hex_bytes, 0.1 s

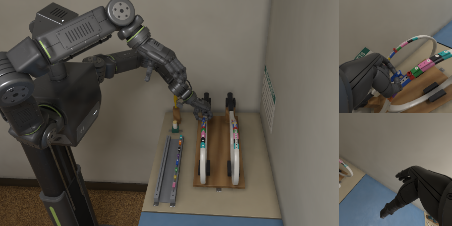R -41 375 720, 0 100 0, 98 0 -22, 81, tips 13 -10 103, 18 89 104, 3 90 105, -11 90 102, -24 88 86. L 94 800 1106, 7 100 -1, -99 7 13, 2, tips 14 -28 90, 16 -48 91, 5 -38 53, -9 -36 47, -18 -35 43. Base. Camera 1097, -4 56 83, 100 8 0

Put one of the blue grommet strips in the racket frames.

80080080080080080000080080080080080080080080080080080080080080080080480581780A804803FFF800800800800800800800800800800800800800800800800800800
